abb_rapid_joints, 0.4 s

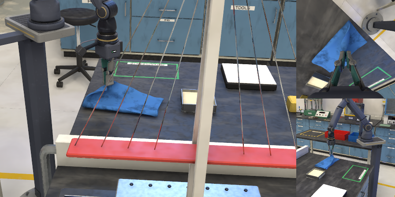R joints 16 36 19 118 -22 30 -66, 476 -1 904, 0 1 -100, -100 8 0, 4. Camera 1433 -734 1467, -64 61 -46, 68 74 3
MoveAbsJ [16.2,35.5,19.3,118.3,-22.1,29.6,-66.5], vmax, fine, tool0;
g_MoveTo 4.0;

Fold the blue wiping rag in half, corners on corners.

MoveAbsJ [12.9,39.3,13.8,123.3,-26.4,20.2,-63.1], vmax, fine, tool0;
g_MoveTo 0.0;
